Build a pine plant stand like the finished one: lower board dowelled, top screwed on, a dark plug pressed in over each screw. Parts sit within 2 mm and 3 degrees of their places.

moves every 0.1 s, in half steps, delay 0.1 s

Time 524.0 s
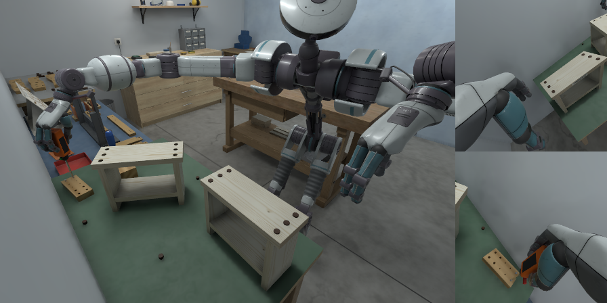C532 R337611446492600497459494409035t508532651i530584654m507592655e425562555 L573576348500600501580500560101t521503653i530382655m506382654e704554374

hold
hold
Ri501490498m501490498
hold
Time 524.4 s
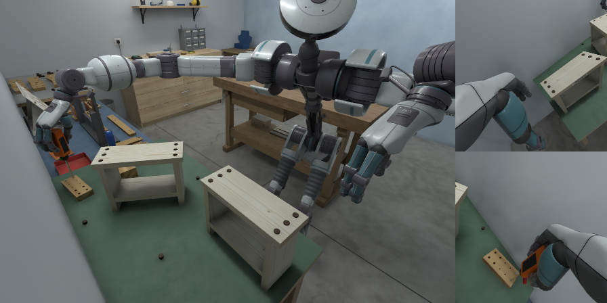C532 R337611446492600497459494409035t507532651i531584654m507592655e425562555 L573576348500600501580500560101t521503653i530382655m506382654e704554374

hold
hold
hold
hold
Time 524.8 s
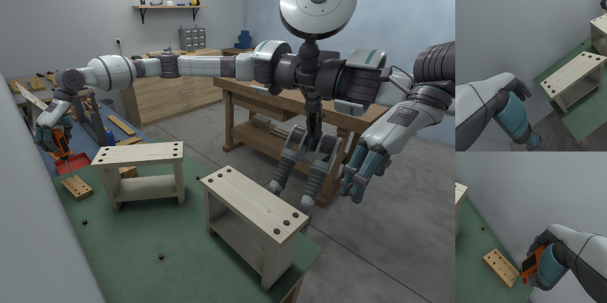C532 R337611446491600497459494409035t507532651i532584654m509592655e425562555 L573576348500600501580500560101t521503653i530382655m506382654e704554374

R499504503
R499498503
R498488501
R498476501
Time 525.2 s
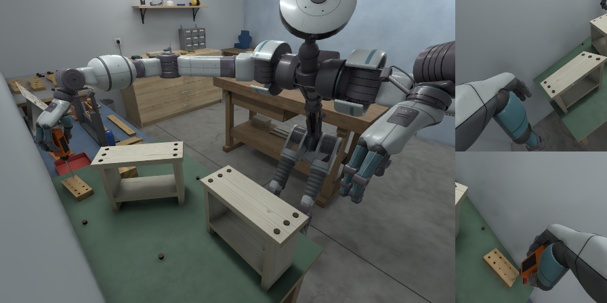C532 R337611446492600498459494409035t508532651i532584654m509592655e425562555 L573576348500600501580500560101t521503653i530382655m506382654e704554374

R500464500
R502460499
R503452498
R503442498500498500500
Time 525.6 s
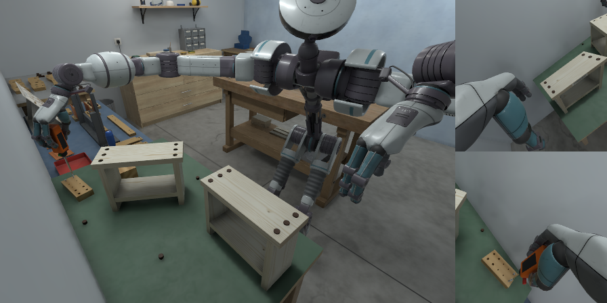C532 R337603446492600498459495409035t508532651i532584654m509592656e425560554 L573576348500600501580500560101t521503653i530382655m506382654e704554374

R505424497500496500500
R508410498500494500500e500470491
R515394494500492500500e500464488
R522386494500492500500e498462485
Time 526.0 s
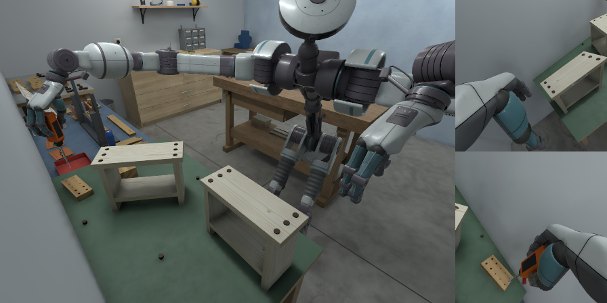C532 R338589446492600497462494408035t508532651i532584654m509592656e425554552 L573576348500600501580499560101t521503653i530382655m506382654e704554374

R531386489500492500500e499460487
R539388487500492500500
R553394484502490499500
R563396481500490500500
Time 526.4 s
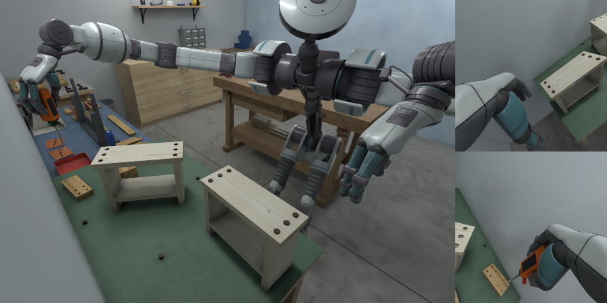C532 R345567443493600496468494405035t508532651i532584654m509592656e425547550 L573576348500600501580499560101t521503653i530382655m506382654e704554374

R572410477500492500500
R580420475500492500500e504472500
R592432471502492499500e504474502 Le498502501
R598446470502492499500e504480502
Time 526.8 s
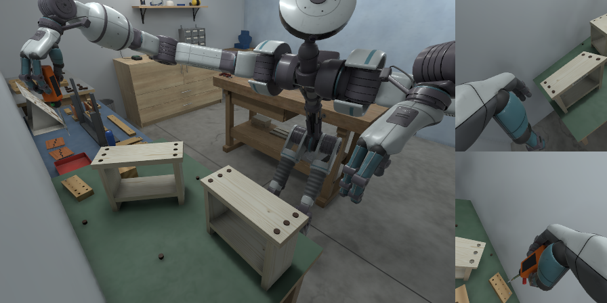C532 R360549438493600496474494404035t508532651i532584654m509592656e426542550 L573577348500600501580499560101t521503653i530382655m506382654e704555374

R605458466500490500500e503488510 Le500492504
R606486468500490500500e502500512
R600500469499492498500e501502511
R588526473501492497500e502512515
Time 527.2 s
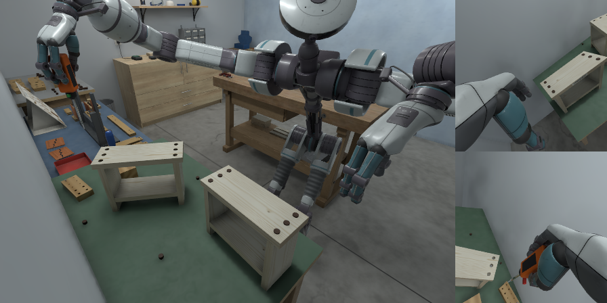C532 R382542431492600496480494402035t508532651i532584654m509592656e426540552 L573576348500600501580500560101t521503653i530382655m506382654e704554374

R564542480e501516513
R540546486499496498500e501514513
R518552495
R506540499499498498500
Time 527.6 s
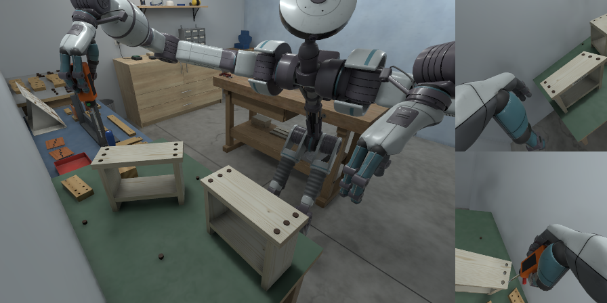C532 R394552427493600496484495401035t508532651i532584654m509592656e426544555 L573576348500600501580499560101t521503653i530382655m506382654e704555374

R501532502
R502520499
R502508499
hold
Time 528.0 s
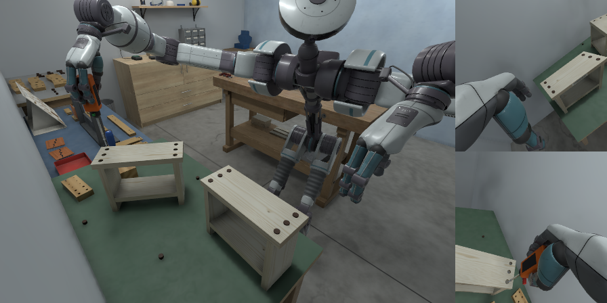C532 R394557427494600495484495401035t508532651i532584654m509592656e426546556 L573576348500600501580500560101t521503653i530382655m506382654e704555374

hold
hold
hold
R501502502498500501500
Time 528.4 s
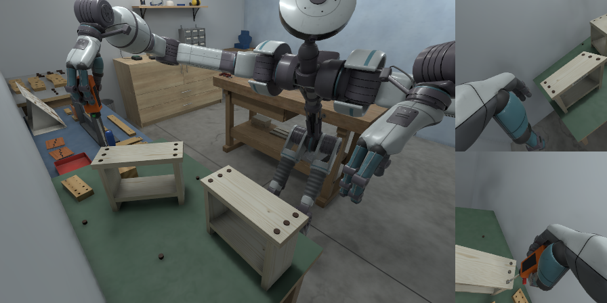C532 R394557427494600495484495401035t508532651i532584654m509592656e426546556 L573576348500600501580500560101t521503653i530382655m506382654e704555374

R501504502
R499506503498500501500
R499508503498500501500
R501512502
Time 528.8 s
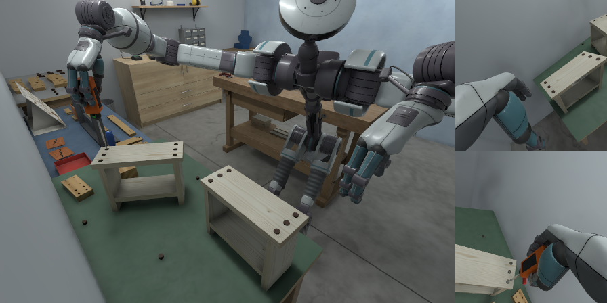C532 R394559428493600494484493401035t508532651i532584654m509592656e427547557 L573576348500600501580500560101t521503653i530382655m506382654e704555374

R501512502497500499500
R500512500
R500512500
R502510499
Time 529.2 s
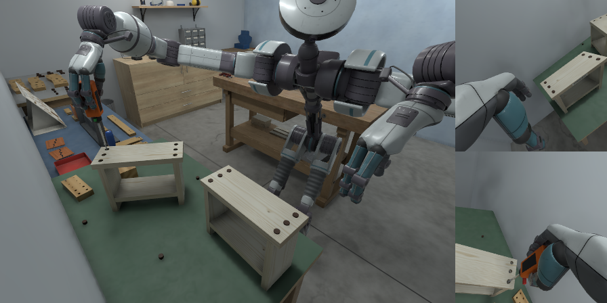C532 R394562428494600493484492402035t508532651i532584654m509592656e427548559 L573576348500600501580500560101t521503653i530382655m506382654e704555374

R503506501
R501502502
hold
R500498500
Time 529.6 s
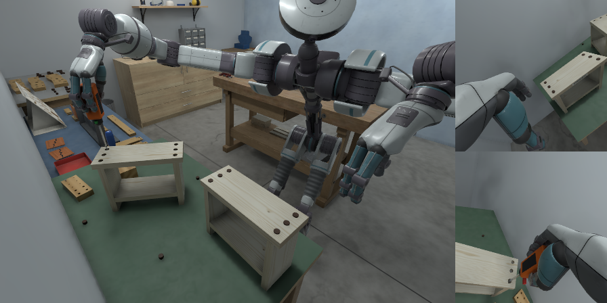C532 R394563428494600493484492402035t508532651i532584654m509592656e427549559 L573576348500600501580500560101t521503653i530382655m506382654e704555374

hold
hold
hold
hold
R500500500
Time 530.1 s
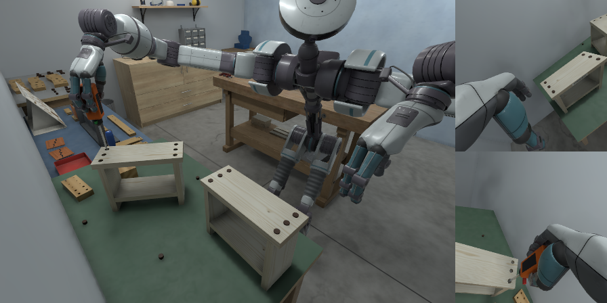C532 R394563428494600493484492402035t508532651i532584654m509592656e427549559 L573576348500600501580500560101t521503653i530382655m506382654e704555374

hold
R501502502
R501502502
hold
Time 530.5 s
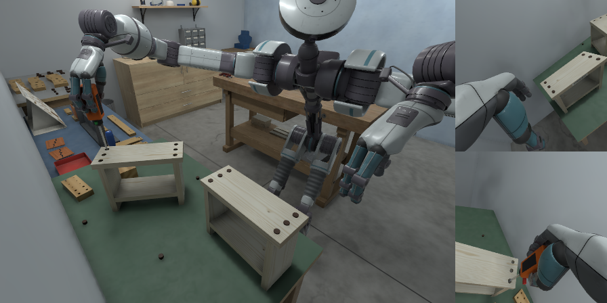C532 R394564428494600493484492402035t508532651i532584654m509592656e427549559 L573576348500600501580500560101t521503653i530382655m506382654e704555374

R500500500
R500502500
hold
R500504500
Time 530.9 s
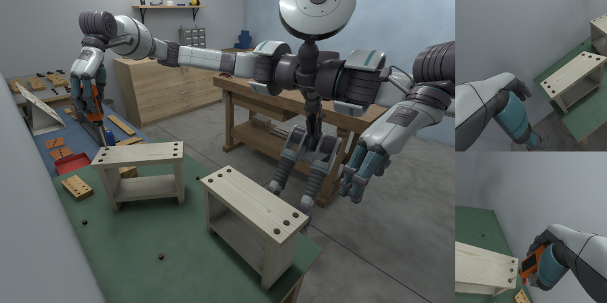C532 R394564428494600493484492402035t508532651i532584654m509592656e427549560 L573576348500600501580500560101t521503653i530382655m506382654e704555374

R500506500
R500508500
R498510501
R497512499
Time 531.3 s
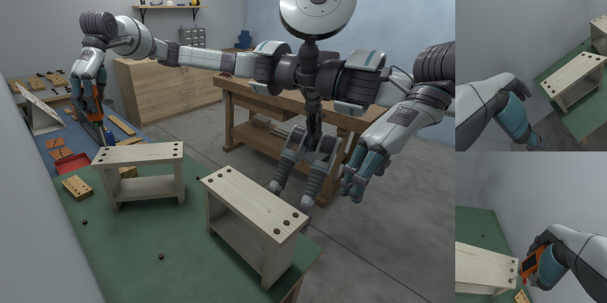C532 R394565428493600493484492402035t507532651i532583654m509592656e427549560 L573576348500600501580500560101t521503653i530382655m506382654e704555374

hold
R497514499
hold
hold
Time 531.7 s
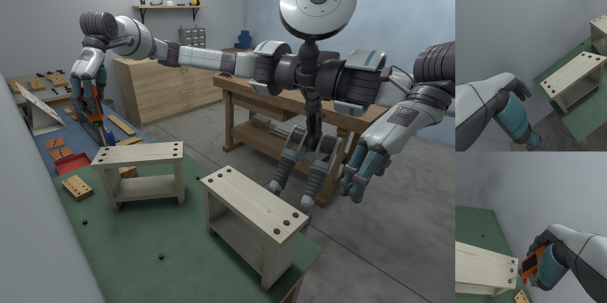C532 R394565428493599493485492402035t506532651i532583654m509592656e427549560 L573576348500600501580500560101t521503653i530382655m506382654e704555374

R497514499
hold
R498516501
hold
